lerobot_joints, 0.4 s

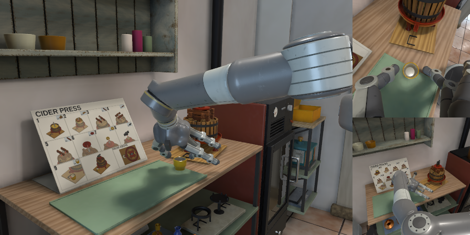R joints -83 94 -77 88 36 70 139, 609 217 62, 29 -57 -77, -87 -50 5, 60, tips 0 -43 176, 30 125 157, 0 40 178, -30 124 157. Torso joints 704. Camera -27 891 381, 68 -70 -20, -72 -70 0
{"j1.pos": -83.0, "j2.pos": 94.3, "j3.pos": -77.1, "j4.pos": 88.3, "j5.pos": 35.9, "j6.pos": 69.7, "j7.pos": 138.8, "grip.pos": 39, "thumb_x.pos": 0.0, "thumb_y.pos": -43.0, "thumb_z.pos": 175.8, "index_x.pos": 30.3, "index_y.pos": 124.5, "index_z.pos": 156.8, "middle_x.pos": 0.0, "middle_y.pos": 40.3, "middle_z.pos": 178.4, "ring_x.pos": -30.3, "ring_y.pos": 124.3, "ring_z.pos": 157.1, "t1.pos": 704.3}

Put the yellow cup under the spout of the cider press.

{"j1.pos": -82.7, "j2.pos": 95.9, "j3.pos": -76.0, "j4.pos": 87.4, "j5.pos": 37.3, "j6.pos": 68.7, "j7.pos": 140.1, "grip.pos": 29, "thumb_x.pos": 0.0, "thumb_y.pos": -35.1, "thumb_z.pos": 175.9, "index_x.pos": 30.3, "index_y.pos": 125.4, "index_z.pos": 156.2, "middle_x.pos": 0.0, "middle_y.pos": 30.6, "middle_z.pos": 178.4, "ring_x.pos": -30.3, "ring_y.pos": 124.0, "ring_z.pos": 157.3, "t1.pos": 704.3}
